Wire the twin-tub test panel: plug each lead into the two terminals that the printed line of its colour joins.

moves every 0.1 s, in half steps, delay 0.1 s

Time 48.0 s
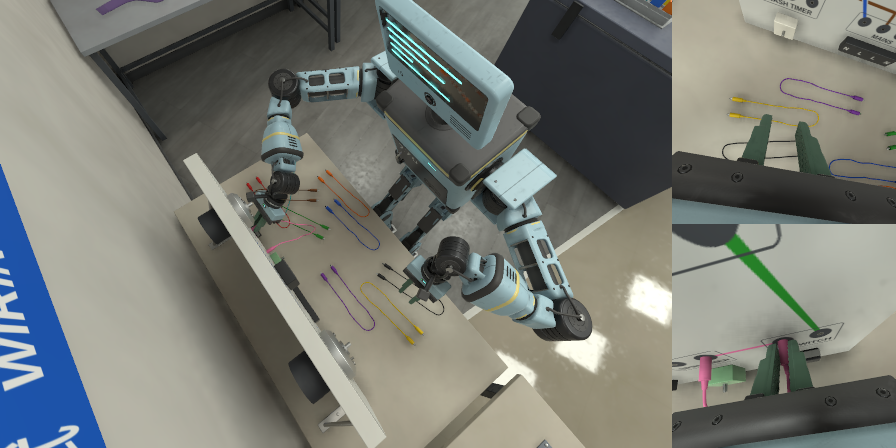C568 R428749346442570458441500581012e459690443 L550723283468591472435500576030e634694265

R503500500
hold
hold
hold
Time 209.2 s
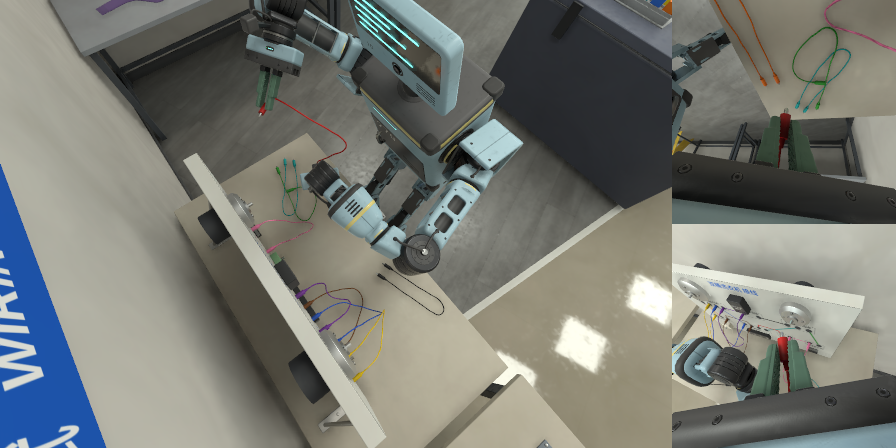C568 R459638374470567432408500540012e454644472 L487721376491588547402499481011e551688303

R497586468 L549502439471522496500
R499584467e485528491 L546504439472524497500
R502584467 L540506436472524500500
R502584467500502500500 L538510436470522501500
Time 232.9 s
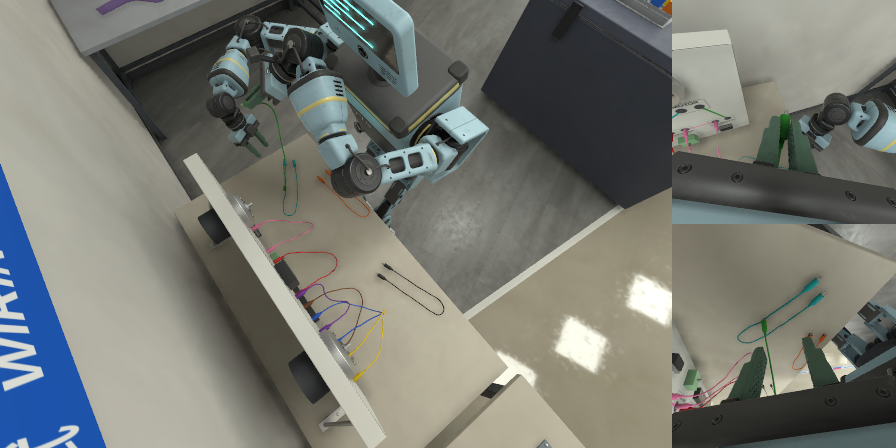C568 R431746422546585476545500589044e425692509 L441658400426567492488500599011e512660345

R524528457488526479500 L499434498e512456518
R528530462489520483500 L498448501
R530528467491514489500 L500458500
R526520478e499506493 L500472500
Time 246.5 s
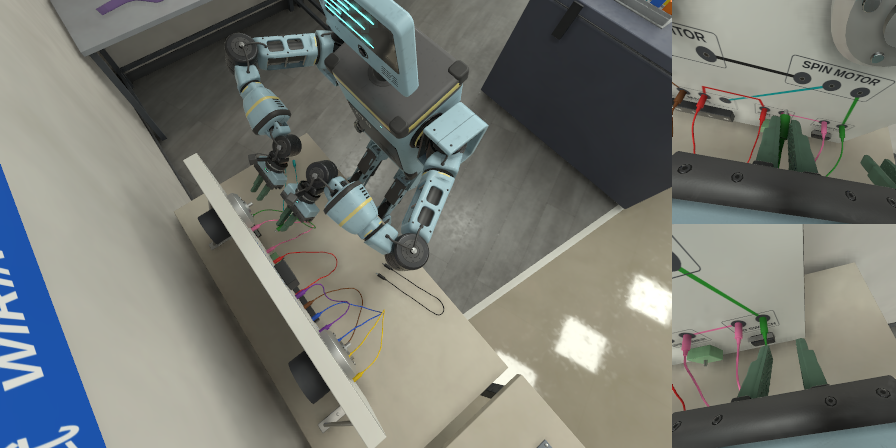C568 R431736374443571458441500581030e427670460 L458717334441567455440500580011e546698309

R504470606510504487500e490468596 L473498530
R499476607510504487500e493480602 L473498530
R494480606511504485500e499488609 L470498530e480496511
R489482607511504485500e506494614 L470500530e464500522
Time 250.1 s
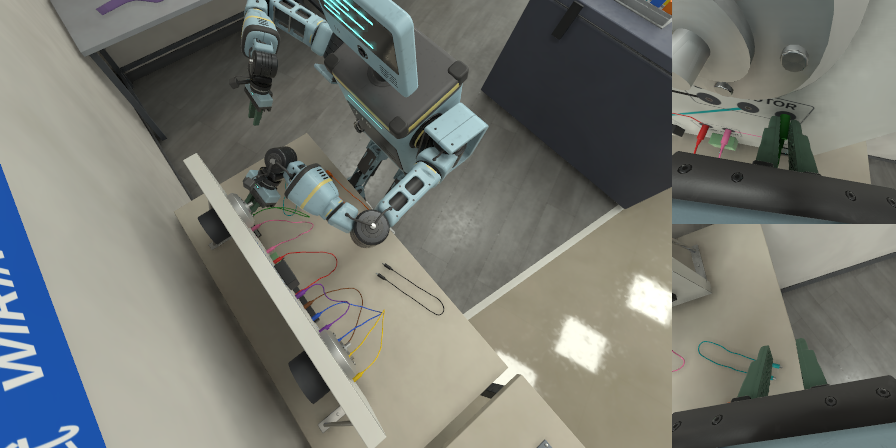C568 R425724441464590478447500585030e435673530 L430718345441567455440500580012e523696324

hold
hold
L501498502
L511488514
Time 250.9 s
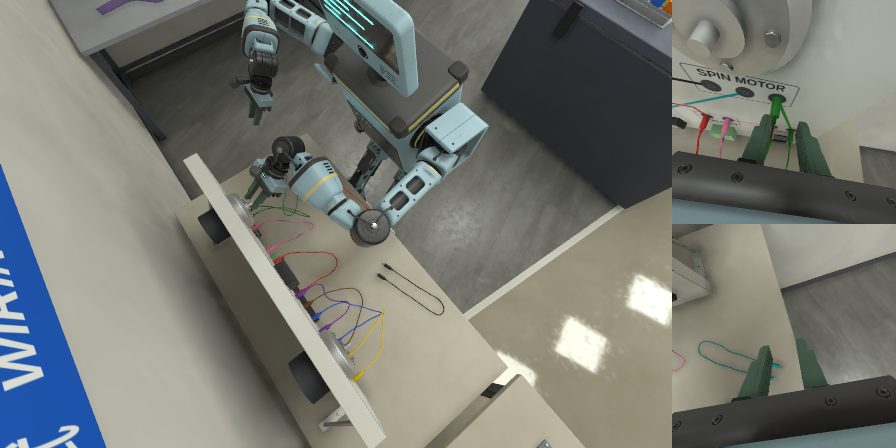C568 R425724441464590478447500585030e435673530 L435713354438567460446500584030e523694324

L495510589502550496500e498502501
L493520589502552496500
L494526588502552496500
L496530583500552497500
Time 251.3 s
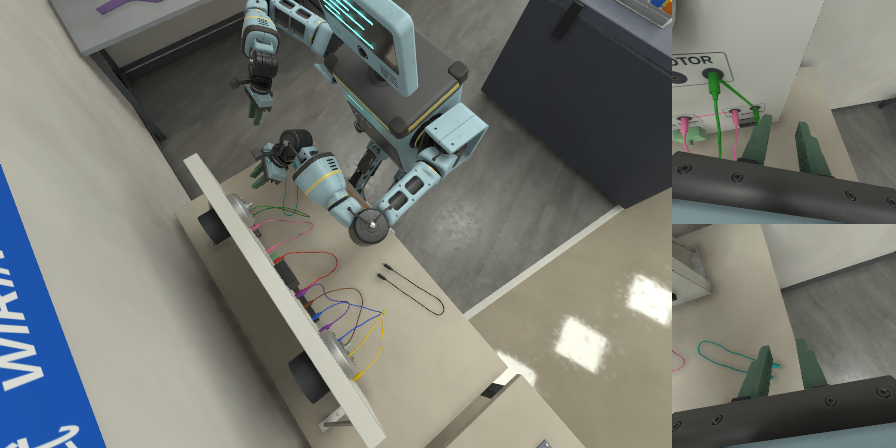C568 R425724441464590478447500585030e435674530 L434715374429570486481500598030e522695325

L499534584500552497500
L500540582501552494500
L503542580499552496500e493518511
L508546576500550497500e495518509
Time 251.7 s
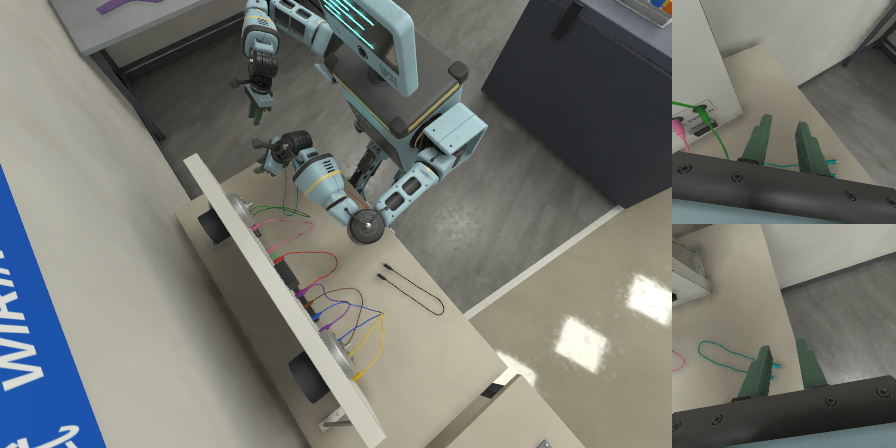C568 R425724441464590478447500585030e435674530 L434723392432572514521500598030e520701327

L513548572499550496500
L515552568499552496500
L516554564497552497500
L521556560497552497500
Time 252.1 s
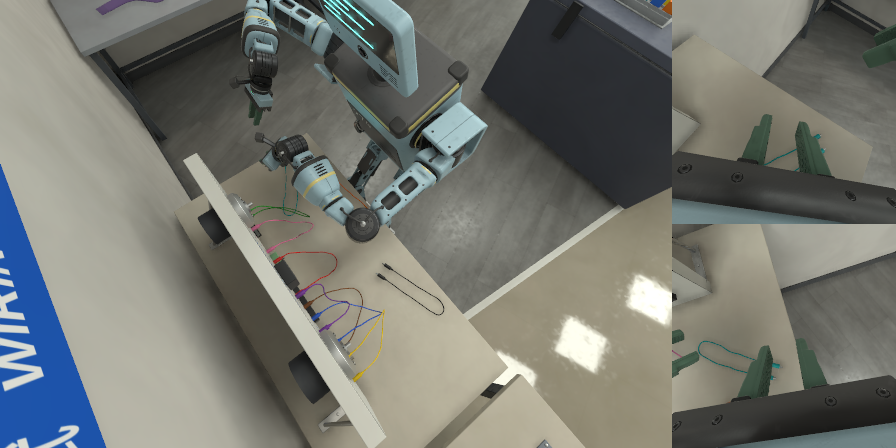C568 R425724441464590478447500585030e435674530 L437734408444574538556500583030e519705330

L523560556497552497500
L525564549497552497500
L527570545497552497500
L524574535497546500500
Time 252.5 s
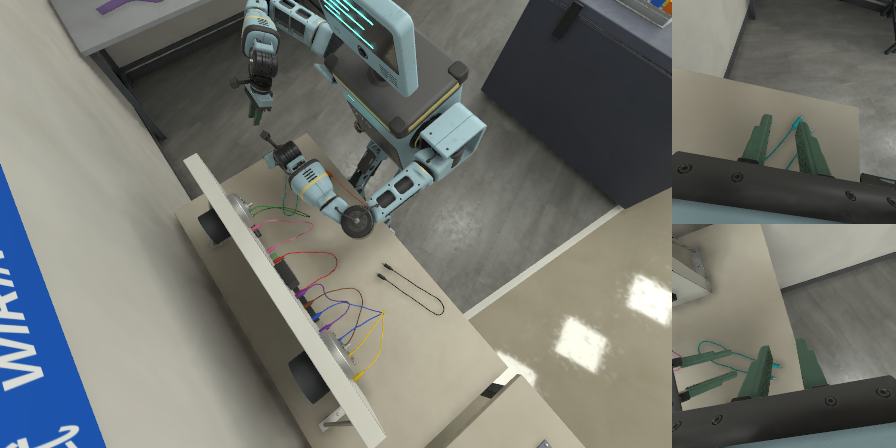C568 R425724441464590478447500585030e435674530 L442748420465576555584500554030e517712335

L520580528497538500500e494534528
L514570520497526500500
L505552512
L499530506
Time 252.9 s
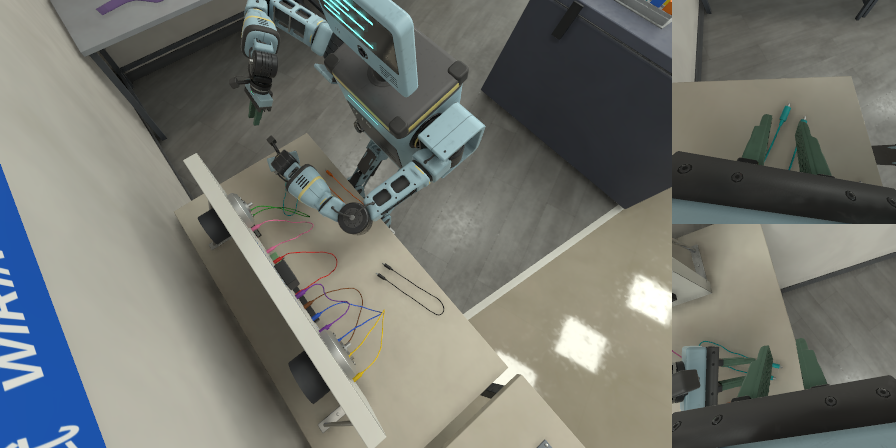C568 R425724441464590478447500585030e435673530 L446764426480577561595500532030e515719342

L498512501
hold
hold
L496514521510512502500
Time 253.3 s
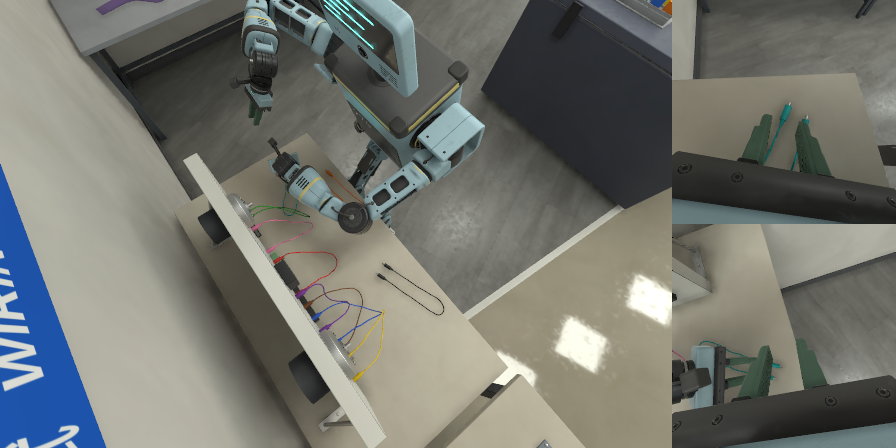C568 R425724441464590478447500585030e435673530 L446766426479577561595500532030e516721343

L493530539517524504500
L491554543517526504500
L491568536515522503500
L495564522510512502500
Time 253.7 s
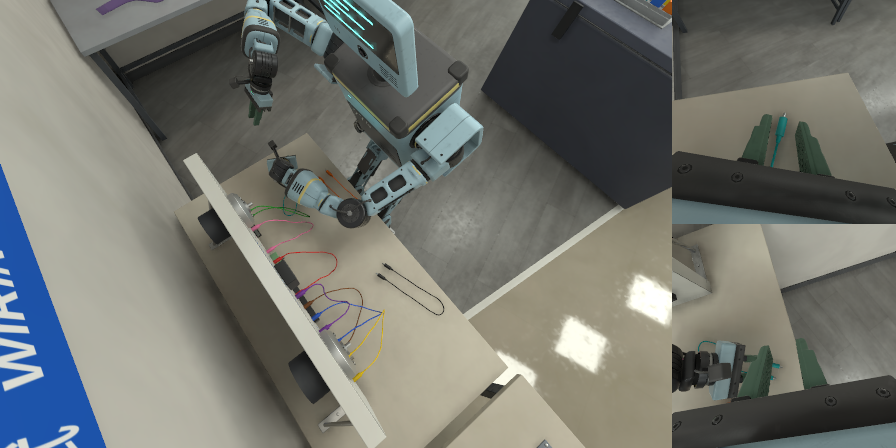C568 R425724441464590478447500585030e435673530 L444775434488569571599500517030e515728351

L496548508
L498526501
L500508500500500500500
hold
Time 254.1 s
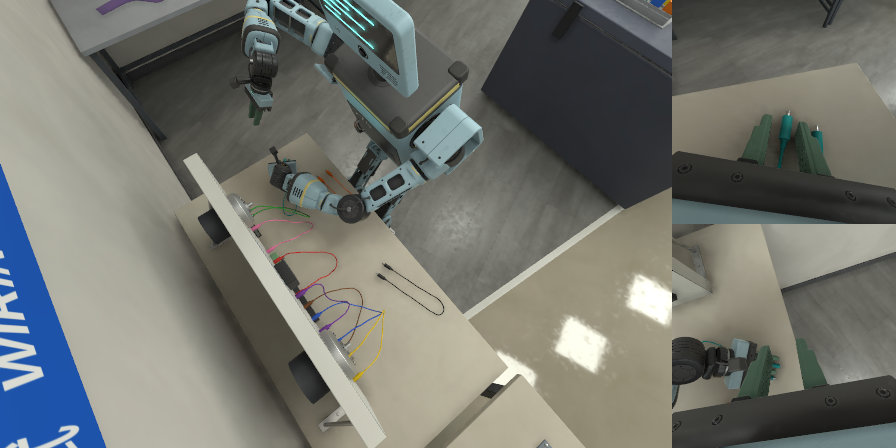C568 R425724441463590478447500585030e435673530 L444783436490567574599500513029e515734358

hold
L500506500498500501470
hold
hold
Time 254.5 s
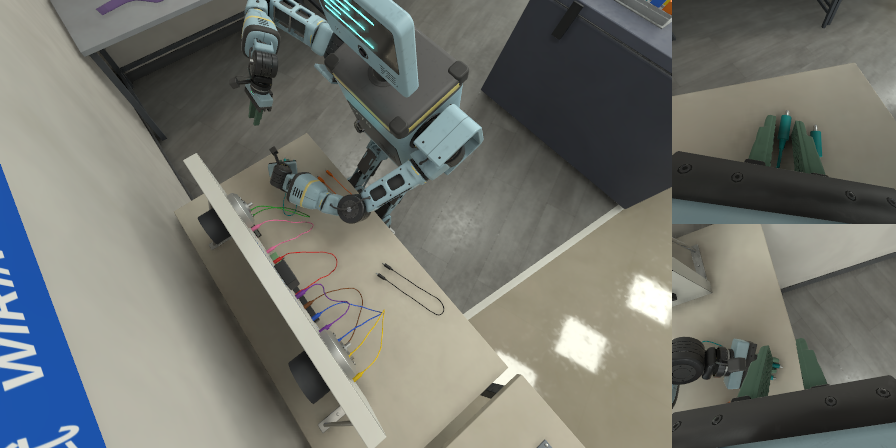C568 R425724441463590478447500585030e435674530 L445783436491566574599500513014e516734358

hold
hold
hold
R500500500500500500504 L496476498e493482488
R499500498500500500507 L493442495
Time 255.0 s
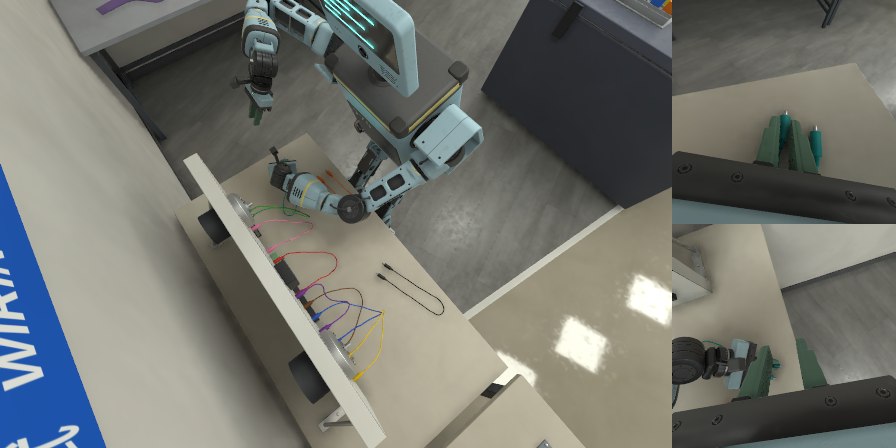C568 R425724441463590478447500585030e435674530 L444783436491566574599500513011e516734358

L490412490500496500500
R500500500500500500504 L489400483499490498500
L484396477499482498500e493448457
R500500500500500500503 L480398475500474500500e497446456
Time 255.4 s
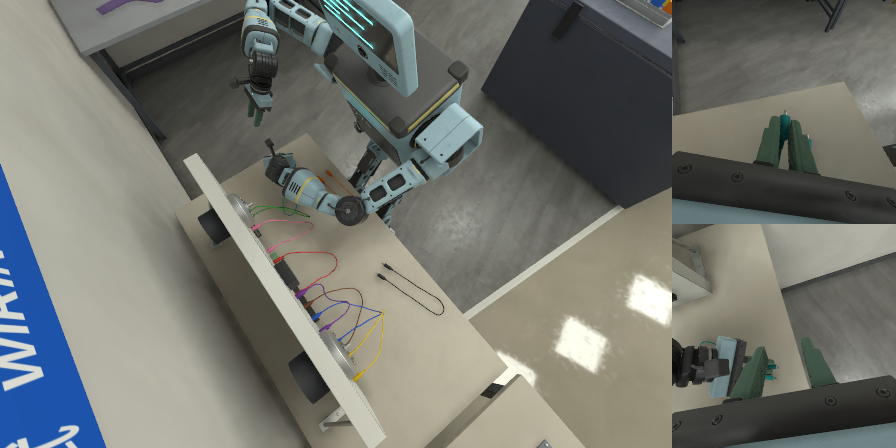C568 R425724441463590478447500585041e435673529 L442766434487567573599500517011e513726352

L479404471503470500500e501448458
L479408471503466500500
L482414471500466500500
L482414471500464500500
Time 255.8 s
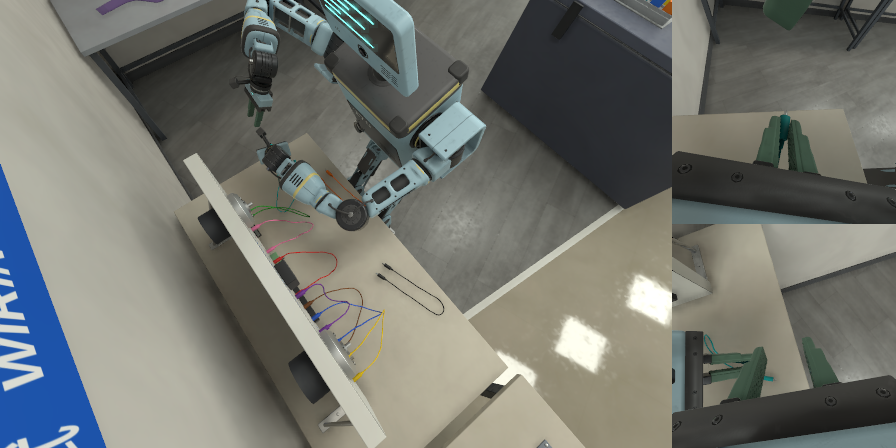C568 R425724441464590478447500585044e435673529 L437745428471567569592500539011e513714342

L484418471500464500500
R500498500 L488422473500464500500
R500496500 L491424474500464500500
R500496497500502497500 L493424475502462499500e500442487
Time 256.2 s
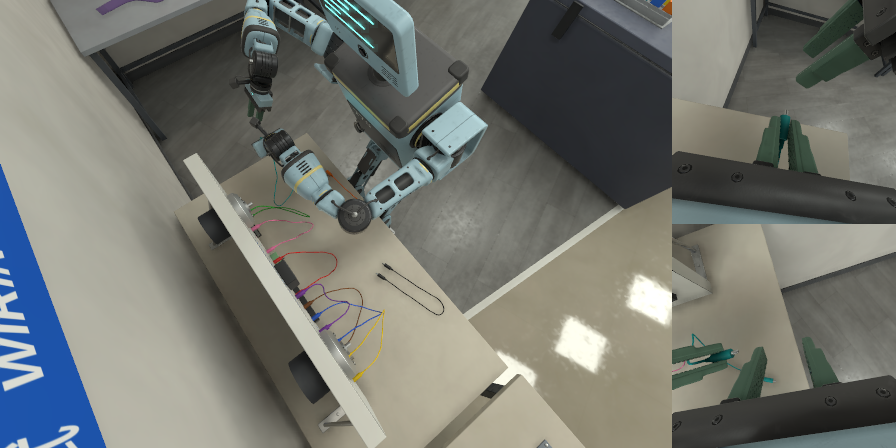C568 R425724441464590478447500585044e435673529 L434726421453567558578501562011e514703337

R502500496505512491500 L497426477502462499500
R503504495510522481500 L499428477500462500500
R505506493512526477500 L501430479500462500500
R505508493511526476500 L505428481500464500500
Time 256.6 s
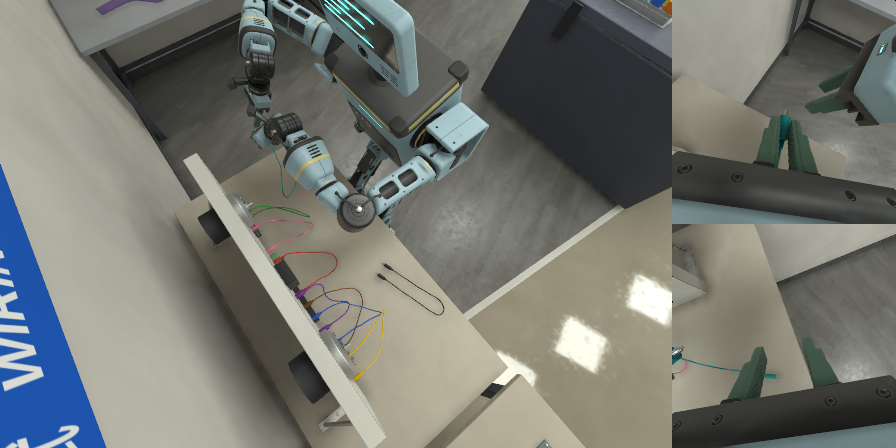C568 R425724440469594484455500589044e433671525 L433710416439567542557500582011e514691334

R506510495508528475500 L509428485500464500500
R508510494508528475500 L513428487500462500500e496434517
R508508491508528475500e490488469 L515428490500462500500
R508508488507528474500e491490474 L517424489500462500500
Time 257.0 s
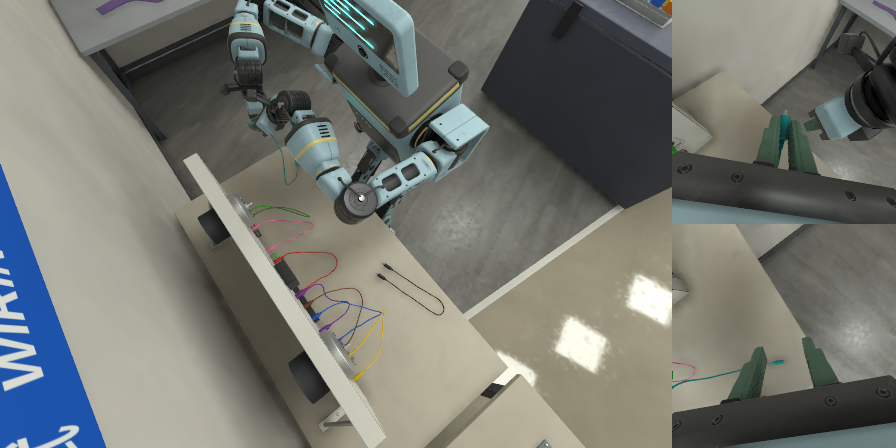C568 R426726438485599496474500597044e430668518 L434694412429567524532500595011e513678337

R508508488504526473500e492500481 L521424491499462498500
R508510488501526473500e493506485 L523420494500464500500
R508512488500528474500e494506487 L524416498500466500500
R509510485500528474500 L526410500500468500500
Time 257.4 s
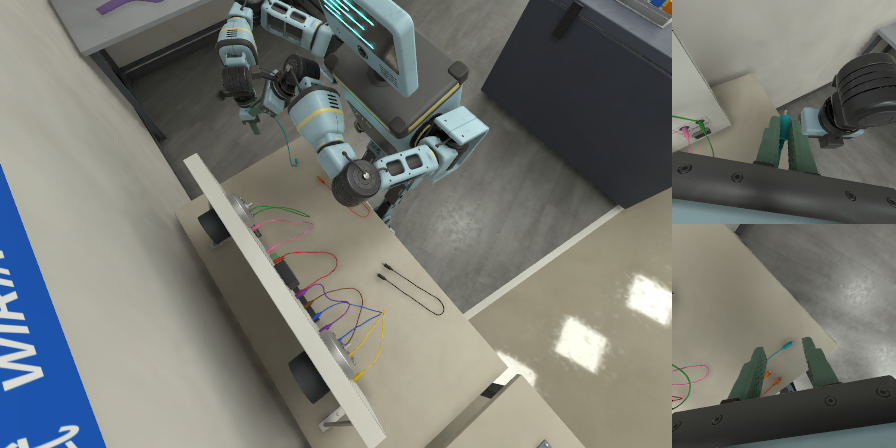C568 R428728436506600500495500600044e428668512 L439676410426567503504500600011e513663343

R507510484498528473500 L521408501500480500500
R509512482497528474500 L515408503500492500500
R509512480495526475500 L509420498
R509512480493526475500 L504434489
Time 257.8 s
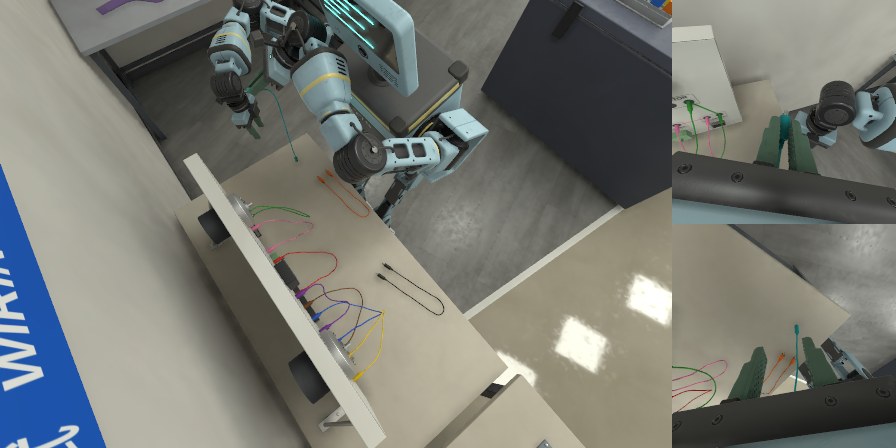C568 R430730432525597496517500599044e427670510 L443656410426567491488500599011e515649351

R508512478493528475500 L500448482
R507512476491528474500 L501460476
R508514475490528475500 L503474472e514488489
R508514475488528476500 L503484469e516492482
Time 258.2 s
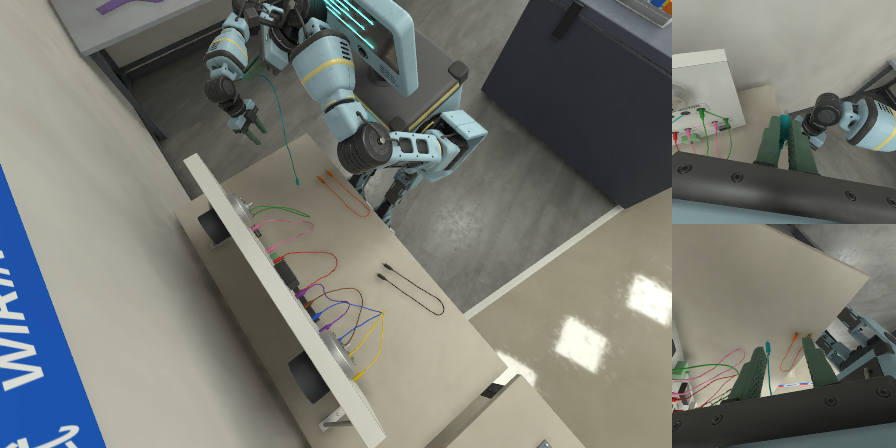C568 R432733427541590484537500593044e426675511 L444644407426567491488500599011e517644353

R510516471487528477500 L503492469
R509520467487526477500 L504498471
R510526461489522483500 L503500472
R511532457491516489500e493514482 L502500470
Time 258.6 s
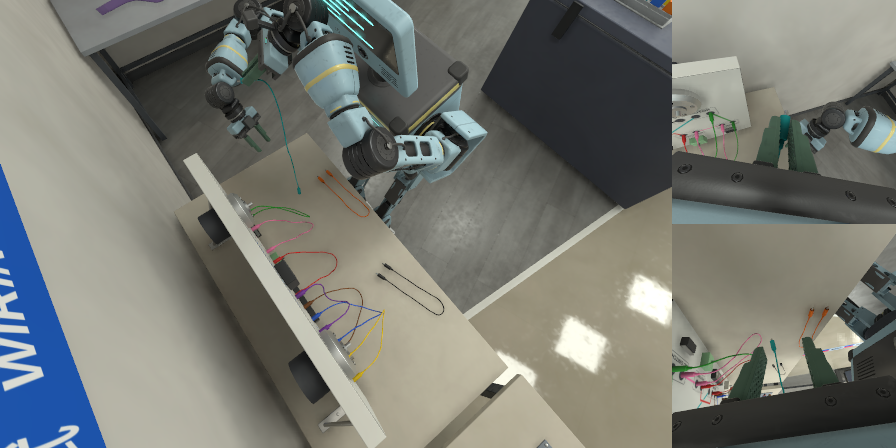C568 R433736421551579466556500583044e426680513 L445642400426567491488500599011e520644348

R514532460495508494500 L504500471
R513530466 L504500471
R513528471 L503502472
R513526471 L503500475
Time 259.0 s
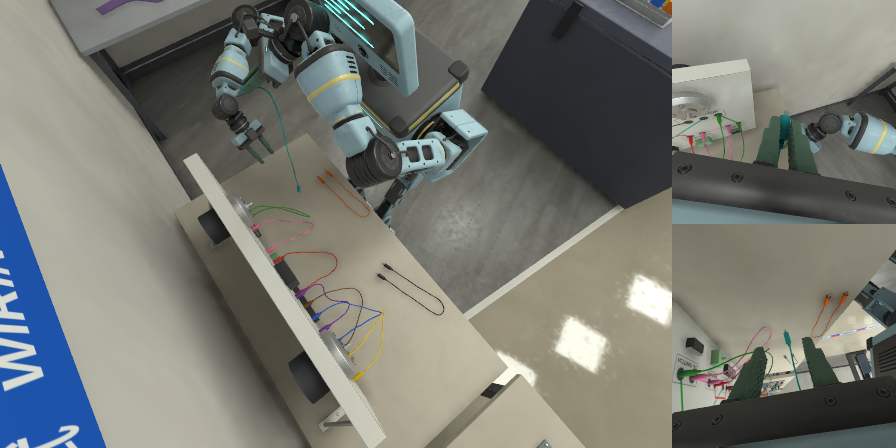C568 R436743413553574459562500579044e424683508 L446642393426567491488500599011e522645344

R513526474 L504500479
R514522476 L501500486
R515520477
R515520477
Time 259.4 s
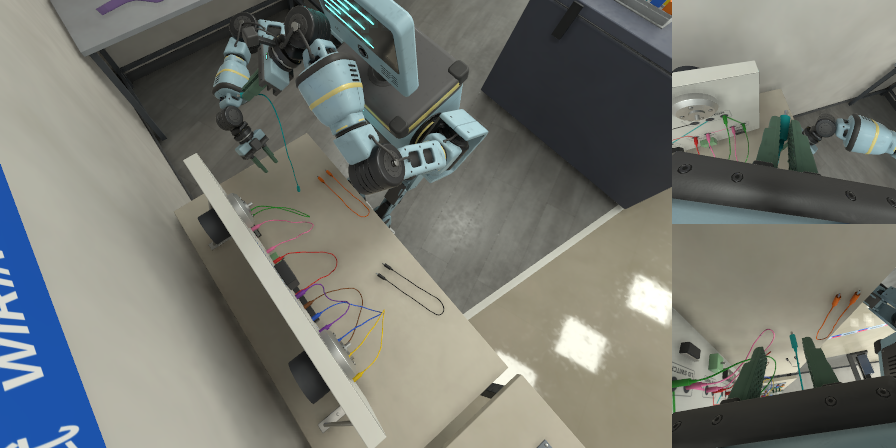C568 R439749407553574459562500579044e423685502 L446642389426567491488500599011e523646341

R515518480 L500500500
R516516485e496500480
R514514486
R513512487
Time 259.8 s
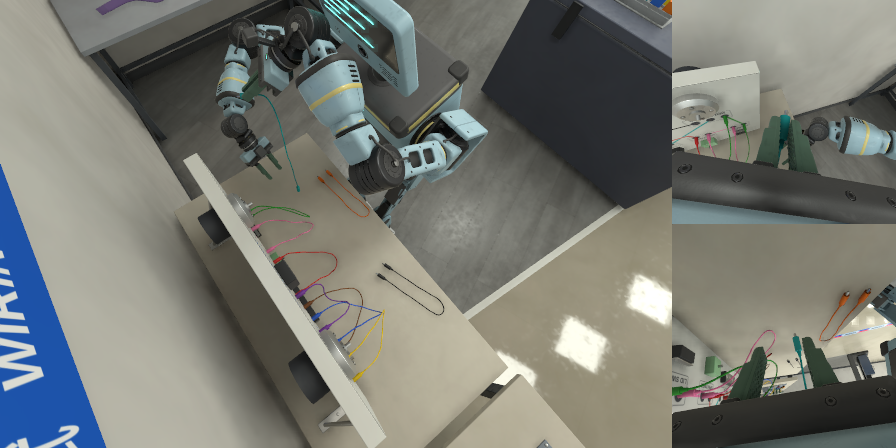C568 R442753402553574459562500579044e422686497 L446642389426567491488500599011e523647340

R511508491
R509506495
L500500500
hold
